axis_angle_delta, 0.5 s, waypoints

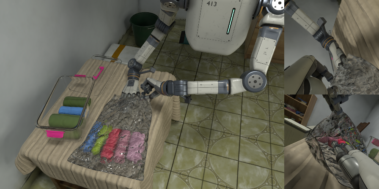R 214 -309 513, 44 22 -87, 90 -2 44, 28, tips 55 104 74, 27 143 96, 4 150 106, -18 145 97, -39 121 88. L 263 -252 652, 34 -69 -64, 90 44 0, 0, tips 15 -41 122, 18 -54 124, 6 -45 62, -10 -43 56, -22 -42 51. Camera 979 1 1458, -65 -23 -72, -31 95 -2

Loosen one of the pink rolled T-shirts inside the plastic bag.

right position: 0.0 0.0 0.0; rotation: 0.76 0.64 0.12 0.1; thumb: 0.1 0.0 0.0; index: 0.0 0.1 0.0; middle: 0.0 0.3 -0.4; ring: 0.1 0.0 0.0; little: 0.0 0.0 -0.1
left position: 0.0 0.0 0.0; thumb: 0.2 -1.4 -0.6; index: 0.2 1.4 -0.6; middle: 0.0 0.1 0.1; ring: 0.0 0.0 0.0; little: 0.0 0.0 0.0
